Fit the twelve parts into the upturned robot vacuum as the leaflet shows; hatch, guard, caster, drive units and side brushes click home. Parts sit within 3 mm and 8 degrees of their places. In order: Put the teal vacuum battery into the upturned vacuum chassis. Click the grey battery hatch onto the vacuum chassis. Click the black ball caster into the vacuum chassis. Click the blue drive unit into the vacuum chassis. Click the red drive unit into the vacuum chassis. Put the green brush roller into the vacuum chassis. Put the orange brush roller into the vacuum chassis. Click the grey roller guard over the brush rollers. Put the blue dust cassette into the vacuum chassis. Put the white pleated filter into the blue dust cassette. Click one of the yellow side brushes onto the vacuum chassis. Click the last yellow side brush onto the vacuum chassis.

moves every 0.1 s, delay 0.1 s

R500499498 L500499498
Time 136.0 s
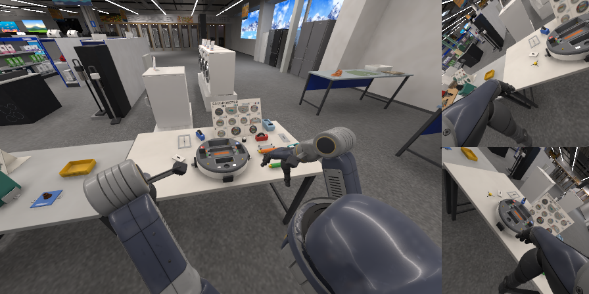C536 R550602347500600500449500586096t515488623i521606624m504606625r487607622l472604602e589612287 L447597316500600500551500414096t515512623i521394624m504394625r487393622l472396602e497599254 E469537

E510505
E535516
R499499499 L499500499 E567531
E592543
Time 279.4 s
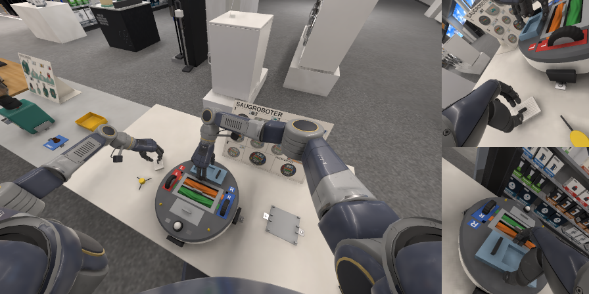C551 R485641330506600497455500410063t515507624i524585625m506585626r490543556l478542551e554575318 L417653355500600500408500461020t515470624i524435625m507436625r490460566l478461560e381582275 E500552

R501503499
hold
R501501499
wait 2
R501499499500500500500
hold
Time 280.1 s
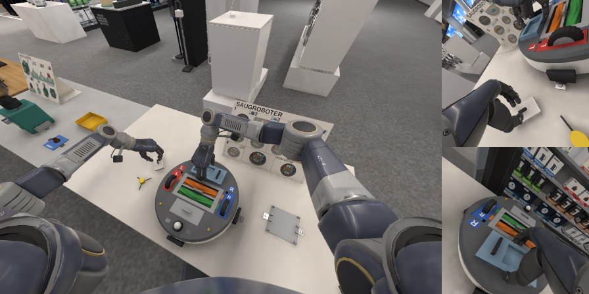C551 R485642331505600497455499410063t515507624i524584625m506585626r490543556l478542551e553576318 L417653355500600500408500461020t515470624i524435625m507436625r490460566l478461560e381582275 E500552

hold
hold
R501500499t501514500i499493500m500493499 L502505500
R501501499t500503500i500498500m500498500 L503511501t500497500i500503500m499504500
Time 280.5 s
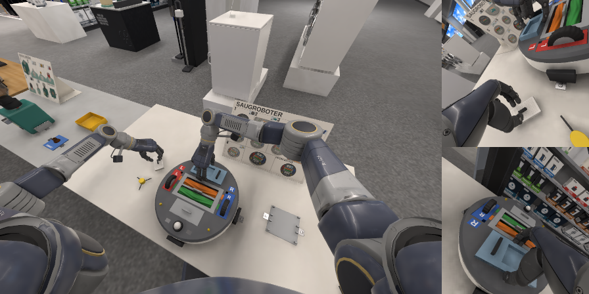C551 R485642331505600497456499410063t515507624i524584625m506585626r490543556l478542551e553576317 L417654355500600500408500461020t515470624i524435625m507436625r490460566l478461560e381582275 E500552

R501501498501501499500t500499500i500501500m500501500 L503513501i500504500m499505500
Rt500498500i500503500m500503500 L502511500500501501500t500497500i500504500m500505500
Rt500498500i500504500m500505500 L501507499t500497500i500504500m500505500
R501501499500500500500t500496500i500506500m500507501r500499501l500500501 Lt500497500i500504500m500505500
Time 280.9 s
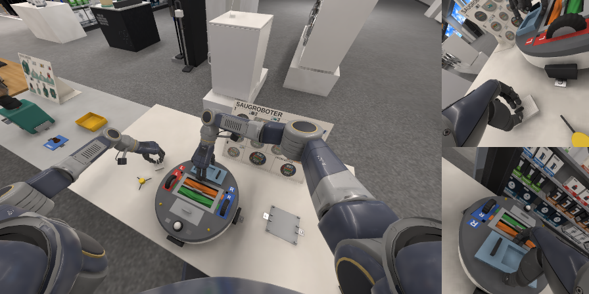C551 R485642330506600497455500411067t515503624i524586625m506585625r490543556l478542551e553576317 L417659356500600500407500462013t515468624i524439625m506441625r490460566l478461560e383585276 E500552

Ri500506500m500509500r500498504l500500503 Li500504500m500505500
Rt500498500m500509500r500499503l500499503 Lt500497500i500505500m500505500
Rr500499506l501498506 Lt500497500i500505500m500505500
Rt500501500l501499503 Lt500496500i500505500m500499500
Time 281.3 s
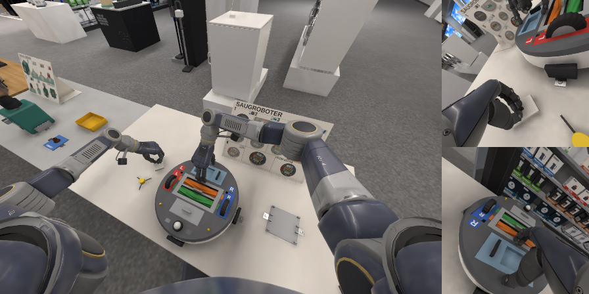C551 R485642331506600497455500411076t515500624i524592625m506590625r490541559l478541553e553576318 L417659356500600500407500462006t515465624i524443625m506445625r490460566l478461560e383585277 E500552

Rm501506500r500500504l500500503 Lt500499500i499502500m500501500
Rm501506501r500500502l500500502 Lt501494498i499501499m500503498r500500499l501500499
R501498498m501507501r500500502 L500499499t501489496i498504498m499507497r500500497l501500497
R501489498 L500488499500499500500t502486495i498506497m499508496
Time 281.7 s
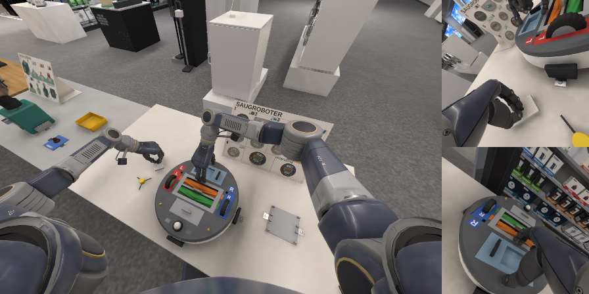C551 R485642331506600497455500411076t515501624i524593625m506591625r490541564l478540558e553576317 L417659356500600500407500462003t515464624i524446625m506446625r490460566l479461559e383585276 E500552

R502479498500501500500t500505500i500495500m500496500r500499502l501499501 L501474499500498500500r500500497l501500497e493486497
R508473499500507500500t500513500i500487500m500490500 L502460500500494500500t501487496r500500497l501500497e489476494
R515474499501514500500t500513500i500487500m499489499 L505452501500489500500r500500497e488472493
R524479499501517501500t500512500i500488500m500488500 L508454504500485500500r500500497l500500498e490473493
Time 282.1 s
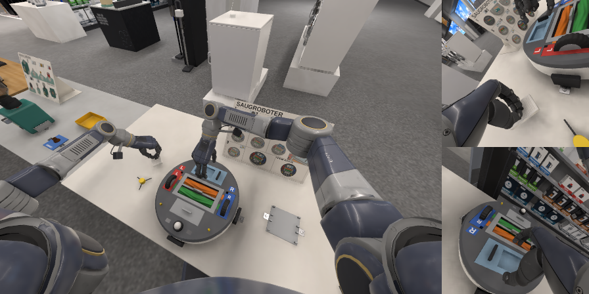C551 R487633330506600497448500414063t515509624i524584625m507589626r490540566l479539559e558573318 L418646356500600500410500456002t515463624i523446625m506447625r490460562l479461556e380579274 E500552

R531484498500518501500t500510500i500495500m500488500 L511462507500483500500r500500497l500500498e494478498
R535488498500518501500t500502500i500495500m500488500 L513473508500482500500e496479500
R538491499500518500500t500502500i500496500m500495500e547497483 L513483509500482500500r500499498l500499498e499481503
R541494499500518500500t500498500i500499500m500499500e546497478 L512488509500482500500e499480506
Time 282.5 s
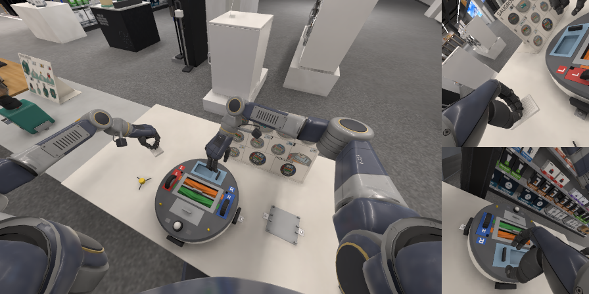C551 R500626330504600497427500432042t515518624i524576625m506575625r490540566l479539559e577571314 L422632360500600500425499434002t515463624i523446625m506447625r491460559l479461553e376568272 E500552

R542495499500518500500t501505500i499498500m500499500r500500499e545499474 L512491509501483500500
R543495499501518501500t500502500m500498500r501500500e543500470 L511493507501486500500t500487496r499499499l500499499
R544496498501518501500t500503500i500497500e540500467 L508495504500490500500
R544497498500518500500t500508499i500494500m500495499r500500498l500501498e537498465 L504497501500495500500
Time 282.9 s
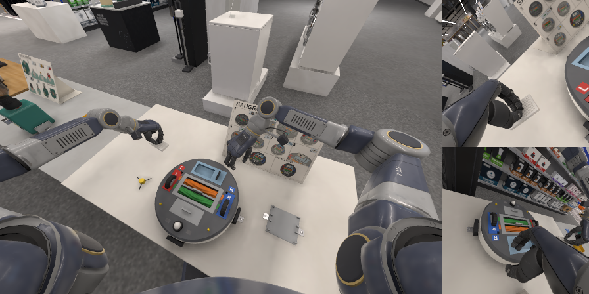C551 R516624330502600497412500452039t515520624i523574625m506574625r490540566l479539559e598570302 L426629363500600500441500420002t515463624i523446625m506447625r490459557l479460552e376560275 E500552

R542498498500518500500t500501500i501500500m500499500r499500500l500500501e532500464 Lr500499499l500499499
R541498499501518500500t500499500i500501500l500500501e528498464
R541497499501518500500i500503500 L500500499
R540497499500518500500m500501500r500500501
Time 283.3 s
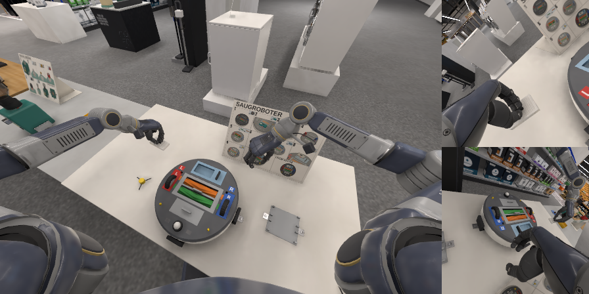C551 R535623330501600497402500478034t515523624i524572625m506572625r490540565l478539559e613569285 L427628364500600500444500417001t515463624i523446625m506447625r490458556l478458551e376558276 E500552

R539498499500518500500m500501500
R539499498501518499500e515497464
R538499498501519499500e512494466
R537500498500518500500e509497468
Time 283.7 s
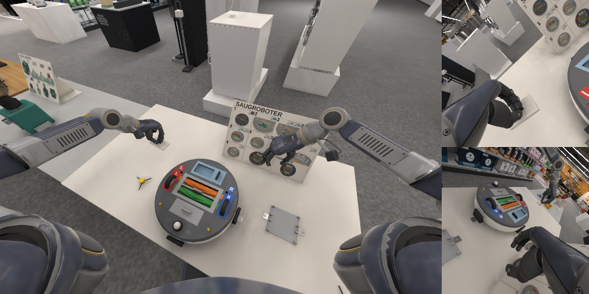C551 R555623329500600498401501510037t515521624i524573625m506573625r490540566l478539560e621569268 L427628364500600500444500417001t515463624i523446625m506447625r490458556l478458551e376558276 E500552

R537500499501518500500e507500468
R537499499501518500500e505499470
R537499499501518499500e503498473
R537500499501518499500e502498473
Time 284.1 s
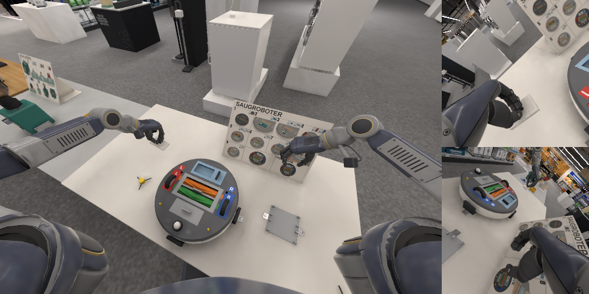C551 R569622329499600499406500534037t515521624i524573625m506573625r490540566l478539560e624568253 L427628364500600500444500417001t515463624i523446625m506447625r490458556l478458551e376558276 E500552

R536500498500518500500e501499475
R536499498500518500500e500499478
R535499499501517499500e500496479 Lt499487495m500507497r500499499
R528499499501514499500
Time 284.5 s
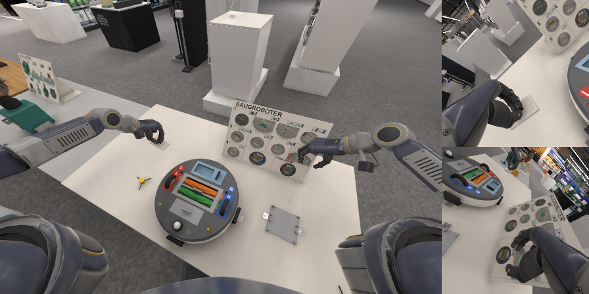C551 R587622329500600500421500562037t515521624i524573625m506573625r490540566l478539560e624568241 L427628364500600500444500417001t515463624i523446625m506447625r490458556l478458551e376558276 E500552

R519499499500510499500
R509499499
R502500499500501500500
hold
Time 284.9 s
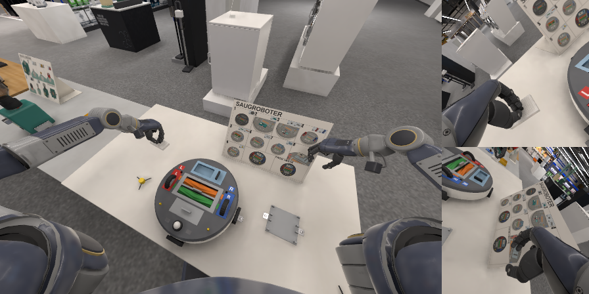C551 R595622329501600500429501571037t515521624i524573625m506573625r490540566l478539560e624567236 L427628364500600500444500417002t514463624i523446625m506447626r490457555l478458551e376558277 E500552

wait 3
R499499499
R498499499
Li500505498m499508496
hold
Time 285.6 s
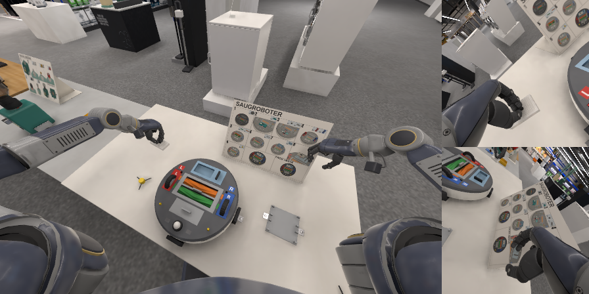C551 R594622329500600500429500571037t515521624i524573625m506573625r490540566l478539560e624567236 L427628364500600500444500417002t514463624i523446625m506447626r490457555l478458551e376558276 E500552

hold
B497501497
B489503488
R499499498 B476506474
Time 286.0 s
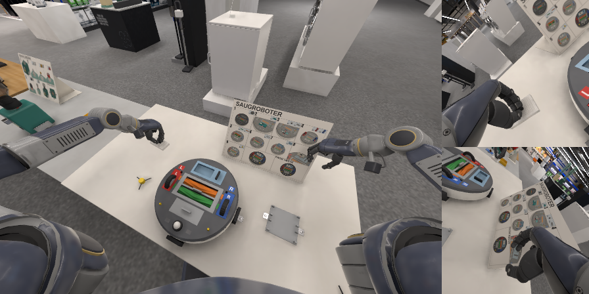C551 R594622328500600500429500571037t515521624i524573625m506573625r490540566l478539560e624567236 L427628364500600500444500417001t514463624i524446625m506447626r490457555l478458551e376558276 E500552

B463509460
B453512449
B446514441
B443516436
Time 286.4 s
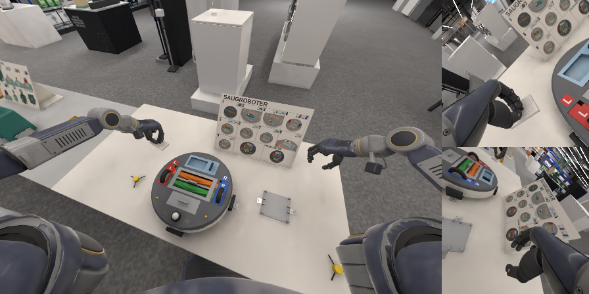C551 R594622327500600499429501571037t515521624i524573625m506573625r490540566l478539560e624566234 L427628363500600500444500417001t514463624i524446625m506447626r490457555l478458551e376557274 E500552

B442516436
B445515439
B451514445
B459512454
